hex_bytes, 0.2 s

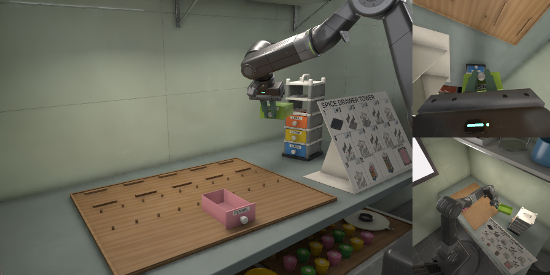R 218 200 1138, 23 89 38, -85 0 52, 17. Base. Camera 410, -1 24 97, 100 3 0

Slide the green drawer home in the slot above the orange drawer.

7007BD86F8D97F4995FEC800800800
